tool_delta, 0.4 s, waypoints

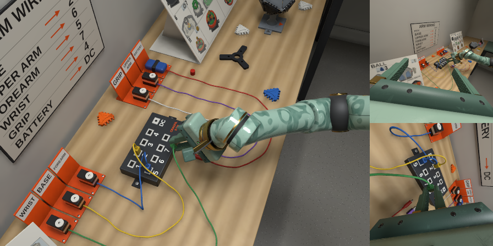R -46 727 454, -63 71 30, -57 -69 44, 14. L -82 422 -36, -32 24 92, 94 18 29, 110. Base. Camera 826, -3 82 58, 100 4 0

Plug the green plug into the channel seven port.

R500524522501502590486 L500500500 B500500500
